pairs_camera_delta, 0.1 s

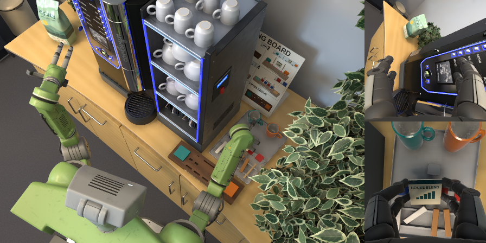R 292 87 1565, 25 13 96, 81 52 -28, 64, tips 18 -40 146, 18 40 146, -18 40 146, -18 -40 146. L -468 -222 1300, -8 -60 80, 45 -74 -51, 126, tips 18 74 147, 18 -74 147, -18 -74 147, -18 74 147. Base. Camera 1493, -2 -45 -89

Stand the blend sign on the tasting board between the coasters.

R: position x=-26 y=+12 z=-13 rotation rx=+7.1 ry=+4.5 rz=-1.9 grip=-15 thumb thumb_x=+0 thumb_y=+17 thumb_z=-3 index index_x=+0 index_y=-26 index_z=-5 middle middle_x=+0 middle_y=-25 middle_z=-5 ring ring_x=+0 ring_y=+24 ring_z=-5 | L: position x=+0 y=+0 z=+0 rotation rx=+0.1 ry=+0.0 rz=+0.0 | base forward=+0 left=+0 turn_left=+0.0
